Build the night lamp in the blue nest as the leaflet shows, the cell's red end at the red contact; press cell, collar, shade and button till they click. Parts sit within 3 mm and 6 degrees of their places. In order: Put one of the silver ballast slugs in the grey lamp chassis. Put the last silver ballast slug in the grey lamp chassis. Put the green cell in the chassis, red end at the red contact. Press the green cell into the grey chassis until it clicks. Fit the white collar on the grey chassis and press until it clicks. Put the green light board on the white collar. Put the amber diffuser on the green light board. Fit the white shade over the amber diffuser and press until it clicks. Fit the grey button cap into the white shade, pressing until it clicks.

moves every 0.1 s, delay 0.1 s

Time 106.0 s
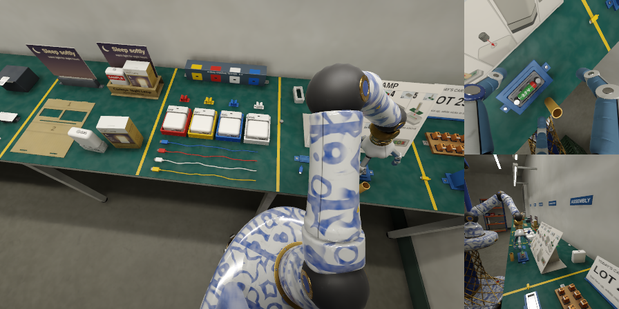C562 R629669338541591497521488403123t500430647i560535647m440535647e542566316

R509492499491487481500
R508494500493492488500
R505496499496496493500
R502498500
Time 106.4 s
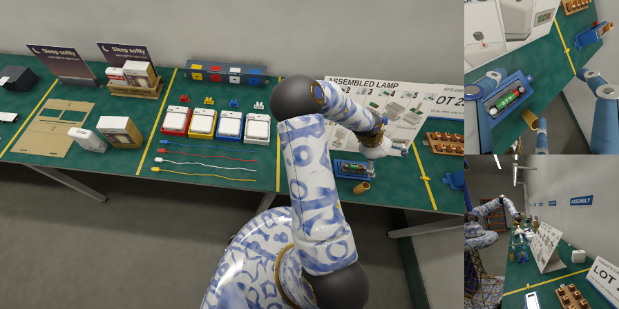C562 R634666337564576497534468411123t500431647i560535647m440535647e529574318

hold
hold
hold
B500501500
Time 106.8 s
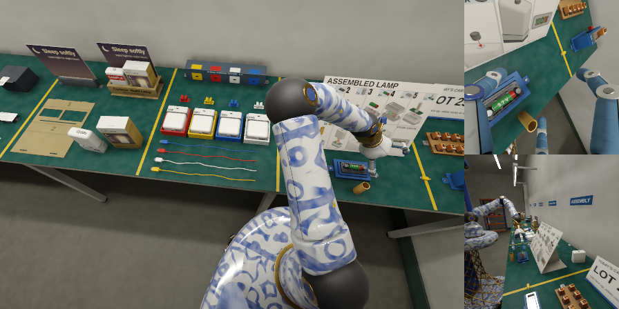C562 R634665337567574497534466412123t500431647i560535647m440535647e527575318

B499505500
B497512500
B496519500
B495524500
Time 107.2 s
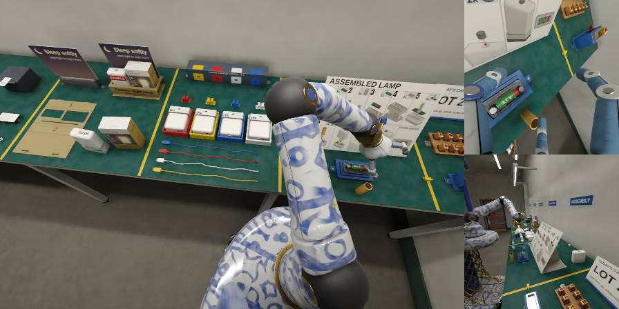C562 R634665337567575497534466412123t500431647i560535647m440535647e528575318

R500500500 B494528499
B492533499
B491538499
B491542500
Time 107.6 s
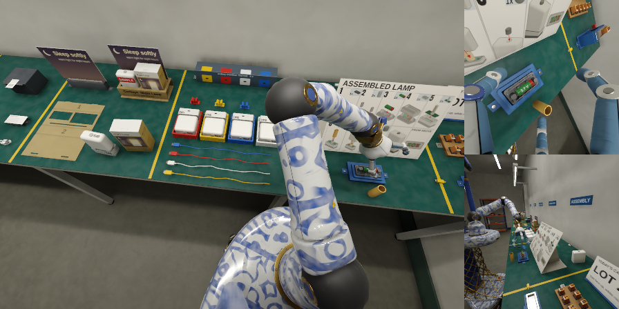C562 R634665337567575497534466412123t500431647i560535647m440535647e529575318

B490544500
B490545500
B490546499
B490546499
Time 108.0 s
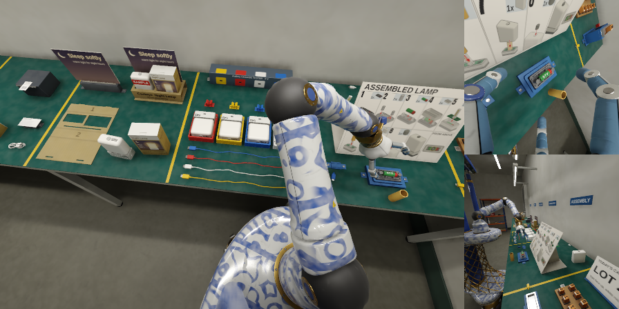C562 R634665337567575497534466412123t500431647i560535647m440535647e530575318

B489546499
B490544500
B491541500
B492538500
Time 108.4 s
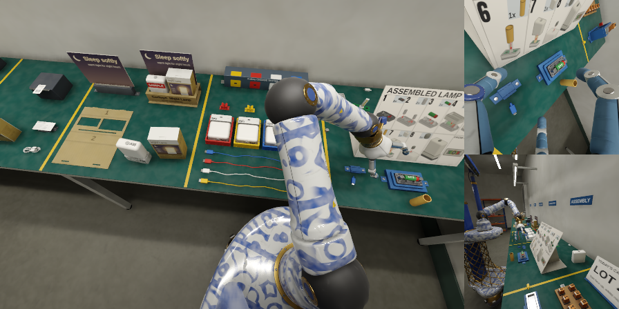C562 R634665337567574497534466412123t500431647i560535647m440535647e530575318

B493533499
B494528499
B494523500
B496518500
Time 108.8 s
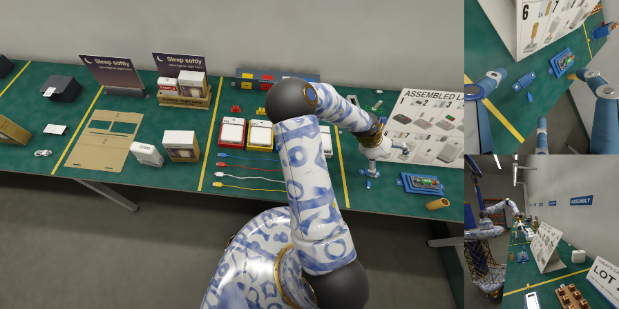C562 R634665337567574497534466412123t500431647i560535647m440535647e529575318

B497512500
hold
B503503500
B509508500
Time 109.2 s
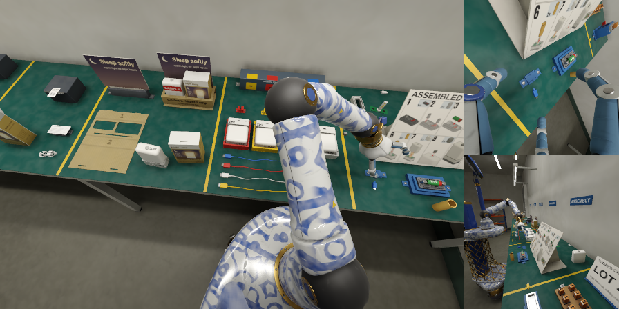C562 R634665337567574497534466412123t500431647i560535647m440535647e528575318

B517515500
B524522500
B530527499
B535532499
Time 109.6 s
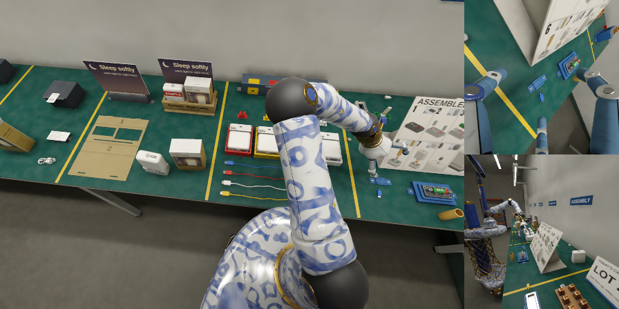C562 R634665337567575497534467412123t500431647i560535647m440535647e527575319

B539535500
B541538500
B542538499
B542537499
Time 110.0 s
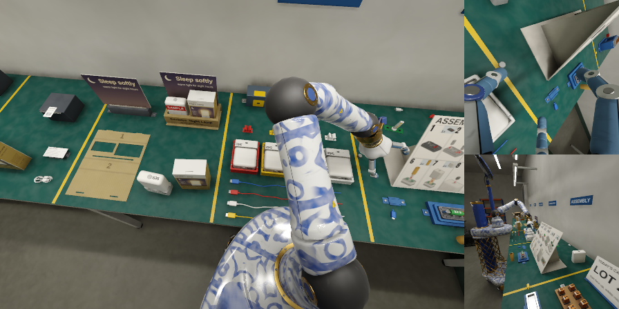C562 R634665337567575497534467412123t500431647i560535647m440535647e528575315

B539534500
B535532500
B530528500
B524522499
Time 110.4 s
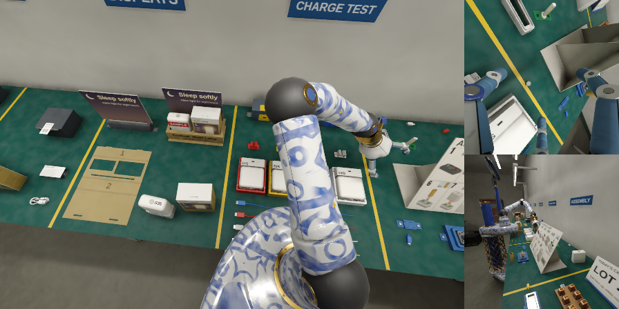C562 R634665337567575497534466412123t500431647i560535647m440535647e528575316

B517515500
B509508500
hold
hold
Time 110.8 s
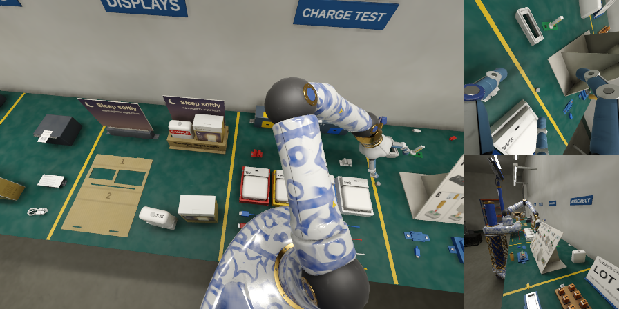C562 R634665337567574497534466412123t500431647i560535647m440535647e527575318

hold
hold
R508500507
R517500514
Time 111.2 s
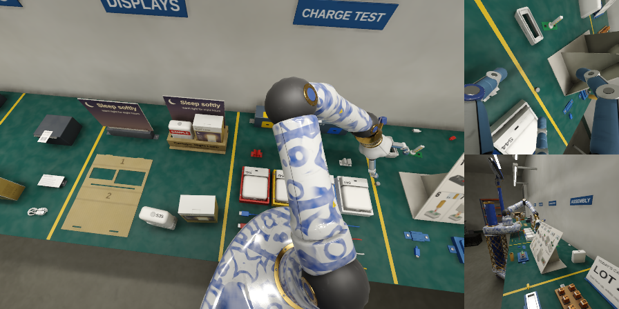C562 R635665337567575497534466412123t500431647i560535647m440535647e527575318

R529502524
R538503532
R544504537500499500500
R545506538
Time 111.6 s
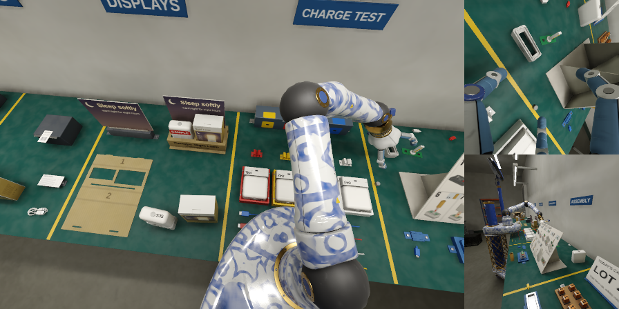C562 R648666349567575496533466412123t500431647i560535647m440535647e537582323

R540509534
R532512528501499500500
R520514517
R509513507
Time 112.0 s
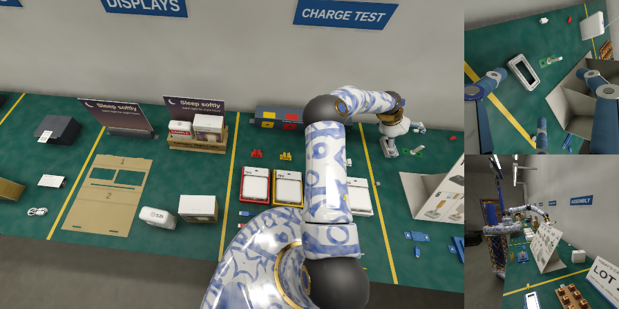C562 R663670362566575496534466412123t500431647i560535647m440535647e553595327

R503508503
hold
R500500500
hold
